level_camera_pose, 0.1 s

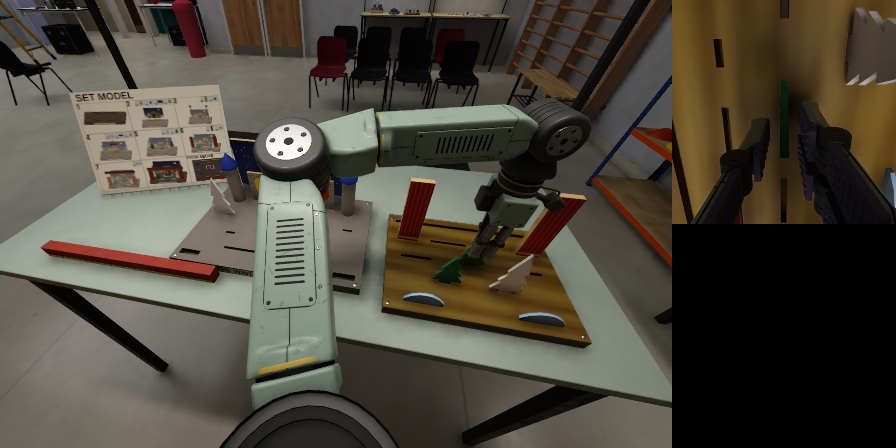R 301 402 358, 0 100 0, -19 0 -98, 21. Base. Camera 467, 0 69 73, 100 0 0
R575600340500600500481500402021 B500500500

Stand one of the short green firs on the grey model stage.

R575603340500600500481500402021
